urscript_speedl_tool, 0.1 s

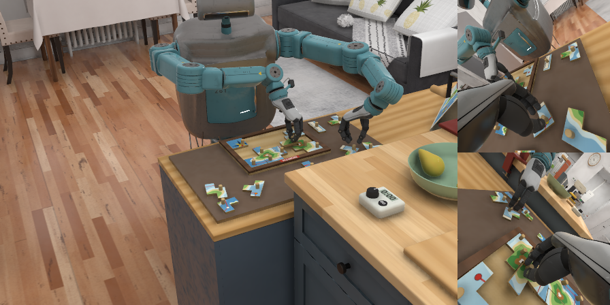R 165 911 1774, 0 100 0, 49 0 -87, 5, tips 15 36 124, 24 55 125, 7 56 125. L 365 909 1726, 0 100 0, 88 0 -48, 18, tips 15 -30 124, 24 -63 125, 6 -63 125. Base. Camera 968, -3 48 88, 100 6 0

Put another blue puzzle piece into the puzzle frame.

speedl(in_tool([0.002, -0.009, 0.001, 0.00, -0.20, -0.26]), a=5) # right
rq_move(255) # right
set_thumb([0.000, 0.000, 0.000]) # right
set_index([0.000, 0.000, 0.000]) # right
set_middle([0.000, 0.000, 0.000]) # right
speedl(in_tool([0.000, 0.000, 0.000, 0.00, 0.00, 0.00]), a=5) # left
rq_move(207) # left
set_thumb([0.000, 0.000, 0.000]) # left
set_index([0.000, 0.000, 0.000]) # left
set_middle([0.000, 0.000, 0.000]) # left
set_base([0.000, 0.000, 0.00])
